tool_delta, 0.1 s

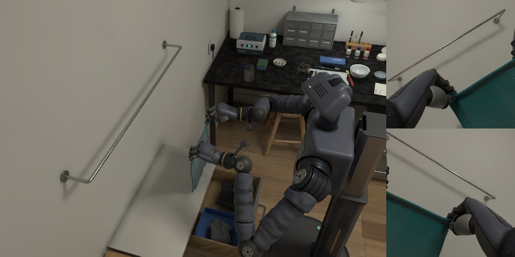R 11 1037 1175, -77 63 7, -61 -77 20, 0, tips 15 42 125, 21 53 126, 2 50 124, -12 47 122, -27 49 109. L -55 1036 982, -66 63 41, 61 77 -21, 0, tips 13 -40 124, 21 -48 125, 3 -49 126, -13 -46 122, -28 -49 110. Base. Camera 1458, -4 68 74, 100 6 0

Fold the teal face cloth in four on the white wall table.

R499500500t506544473i497473486m503490494r500501500l500500500 L500500500500500500500t509457474i497524486m503514492l500500500 B500500500
